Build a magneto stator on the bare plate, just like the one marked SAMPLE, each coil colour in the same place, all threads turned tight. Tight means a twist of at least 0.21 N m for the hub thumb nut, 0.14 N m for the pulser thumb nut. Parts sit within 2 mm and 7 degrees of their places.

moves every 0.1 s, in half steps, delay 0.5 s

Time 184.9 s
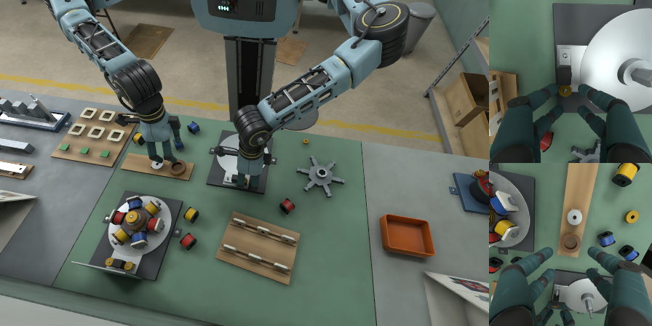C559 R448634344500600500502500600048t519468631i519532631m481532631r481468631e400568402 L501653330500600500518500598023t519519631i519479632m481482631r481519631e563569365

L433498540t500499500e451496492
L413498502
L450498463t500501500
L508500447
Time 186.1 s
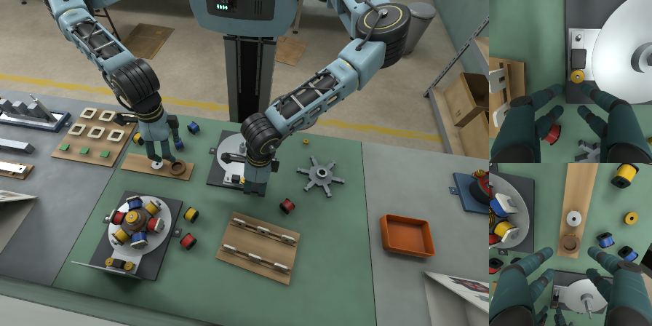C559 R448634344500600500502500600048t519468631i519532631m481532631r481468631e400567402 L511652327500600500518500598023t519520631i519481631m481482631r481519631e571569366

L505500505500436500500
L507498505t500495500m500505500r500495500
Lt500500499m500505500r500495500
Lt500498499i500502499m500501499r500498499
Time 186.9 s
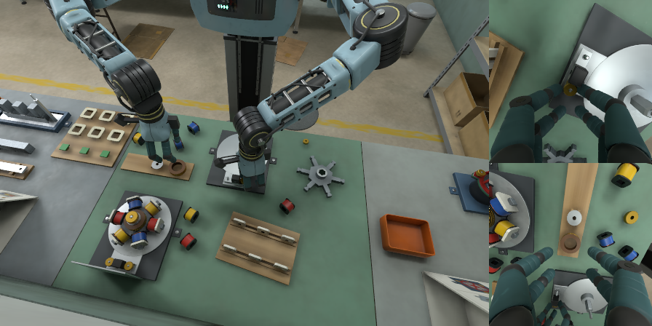C559 R448634344500600500502500600048t519468631i519532631m481532631r481468631e400568402 L504653331500600500476500597019t519516632i519481631m481486631r481514631e566569366

Re502502500 L503498495498540502500t500477488i500530483e496498499
L502498487500580502500r500476485
L500498482500612500500i500531483
L498498482500618500500
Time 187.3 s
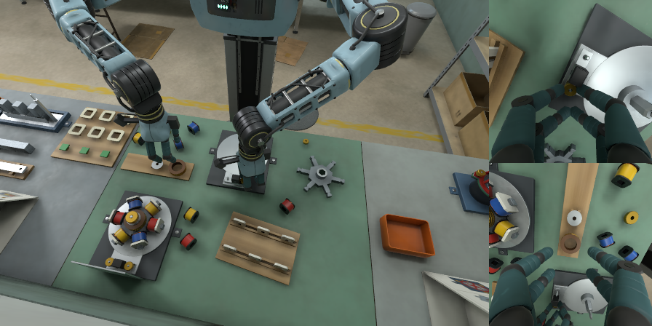C559 R448634344501600500502500600048t519468631i519532631m481532631r481468631e400568402 L504653331501600500476500597013t519514631i519485630m481495628r481505628e566569366

L497498486498586500500
L498498492500548500500
hold
hold
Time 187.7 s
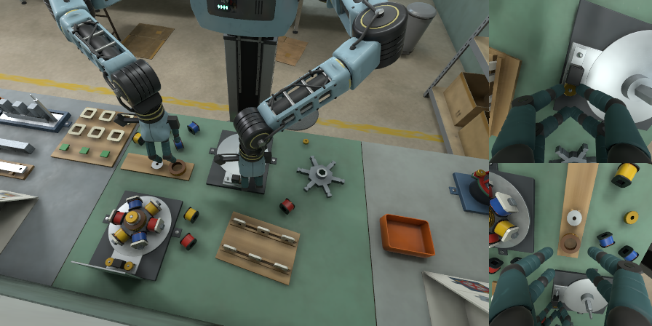C559 R448634344501600500502500600048t519468631i519532631m481532631r481468631e400568402 L504653329500600500510500600013t519514630i519485630m481495627r481505628e566570366

hold
hold
Lt499488495i500517493m500513493r500487493
Lt500501500i500501500m500499500r500499500
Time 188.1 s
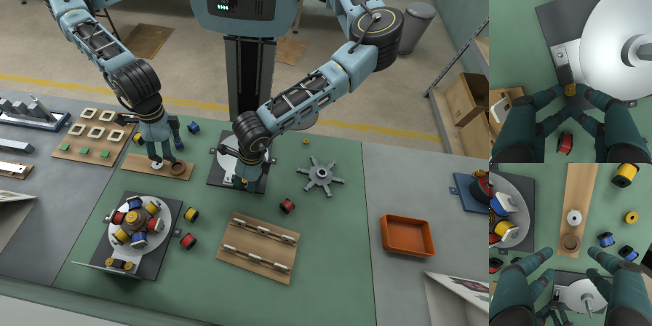C559 R448634344501600500502500600048t519468631i519532631m481532631r481468631e400568402 L504653328500600500546500589013t520514630i519485630m481495627r481505628e565571365

Lt500502500i500498500m500498500r500502500
Lt500503500i500496500m500497500r500504500
hold
Li500499500
Li500502500
hold
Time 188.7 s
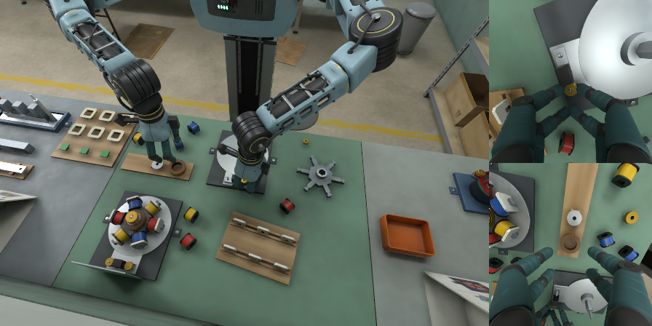C559 R448634344501600500502500600048t519468631i519532631m481532631r481468631e400568402 L504653327500600500547500588017t520517631i519484630m481493628r481506629e565571365

L499498506498486500500e496492499
L498494511498460500500
L500494500500446500500
L507494476500452500500t500499500
L531498473500470500500m500496501r500504501
L563498491
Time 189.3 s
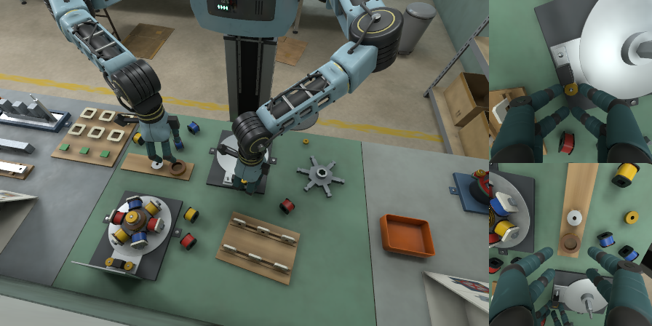C559 R448634344501600500502500600048t519468631i519532631m481532631r481468631e400568402 L504653327500600500546500589019t520518631i519483630m481491628r481509628e565571365

L558500523t499491498m500496501r500504501
L513500554500498500500t499494498i500499500e530486506
L458498554t499499500m500496501r500504501e479492496
L417496523t500502501i500498501m500495502r500504502e432504489
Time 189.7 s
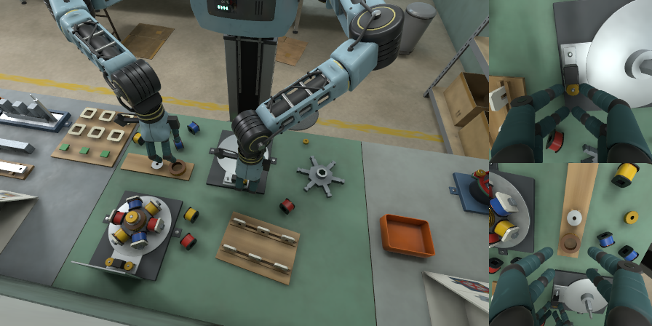C559 R448634344501600500502500600048t519468631i519532631m481532631r481468631e400568402 L504652327500600500523500597024t520524632i519483630m481491628r481510628e565570365

L431498482t500502501r500504502e427512491
L474500452m500497501r500503501
L537498454i500504499
L584498483
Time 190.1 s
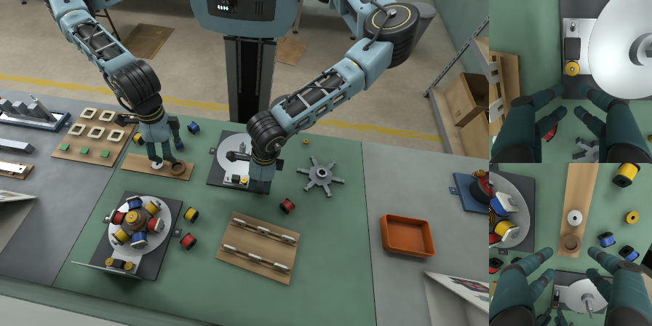C559 R448634343500600500502500600048t519468631i519532631m481532631r481468631e400568402 L511653328500600500519500598017t519517630i519483630m481487629r481513629e572569367

L575500519t499494498
L523500550t499492498
L458500552t500498499m500499500
L415498522500500500500e433504491
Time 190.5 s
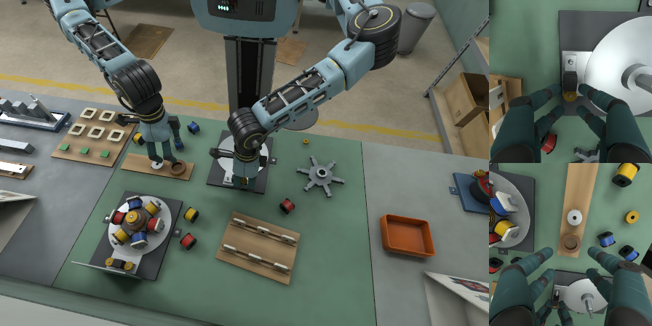C559 R448634344501600500502500600048t519468631i519532631m481532631r481468631e400568402 L502652327501600500518499598026t519522632i519480632m481482631r481518631e563570365

L429498482t500501500
L476498452
L541498453
L586498482i500501500
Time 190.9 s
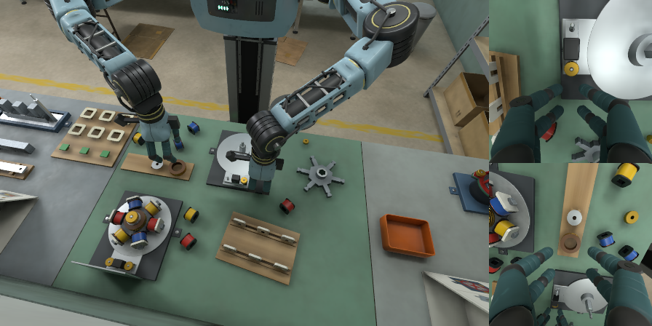C559 R449634343500600500502500600048t519468631i519532631m481532631r481468631e400568402 L511653330500600500518500598021t519518631i519481631m481482631r481518631e571569366

L573500518
L514500546t499493499e523488503
L461502547500492500500t500498500
L445502520500478500500
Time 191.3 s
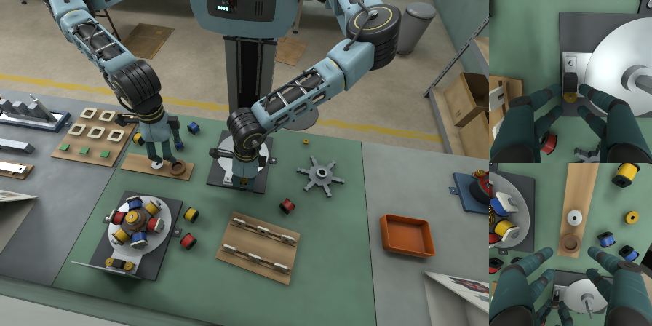C559 R448634344501600500502500600048t519468631i519532631m481532631r481468631e400568402 L502652327501600500519500598026t519522631i519480631m481481631r481518631e563570365

L461502500500456500500r500501500
L484502499502430500500
L501500504500428500500t500495500i500502499m500504500r500495500
L506500507500450500500
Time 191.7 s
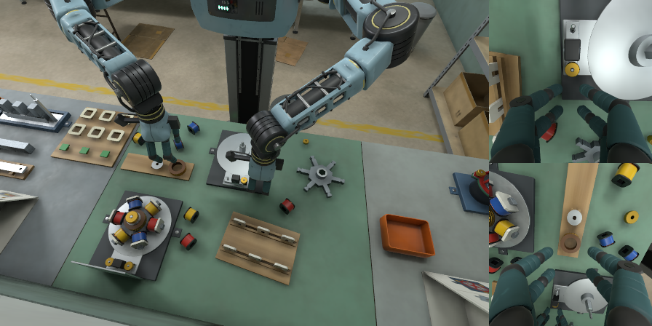C559 R449634343500600500502500600048t519468631i519532631m481532631r481468631e400568402 L510653329500600500518500598022t518519631i519481631m481481631r481518631e570568366

Lt500495500m500504500r500495500
L502498502500492500500t500501500m500504500r500495500
Lt500501500m500504500r500495500
Lm500504500
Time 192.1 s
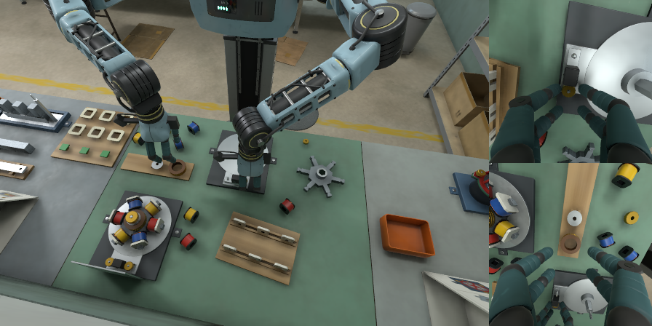C559 R448634344501600500502500600048t519468631i519532631m481532631r481468631e400568402 L504653330500600500498500600023t519519631i519480632m481481631r481519631e566569366

Lt500498499i500501500m500501500r500499499
Lt500492497i500510497m500508497r500491496
Lt500484493i500522491m500518490r500481489
Lt500478489i500530484m500528483r500472482
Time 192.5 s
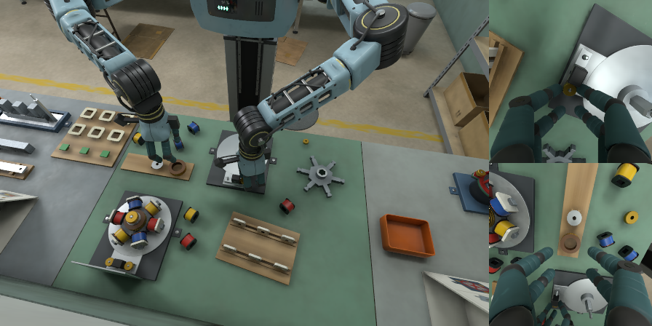C559 R448634344501600500502500600048t519468631i519532631m481532631r481468631e400568402 L504653331500600500476500597019t519516632i519480631m481486631r481513631e567569366

Lt500478489i500530483m500525483r500475483
Lt500478489m500525484
L502498498500522500500e496498499
L502498491500560500500
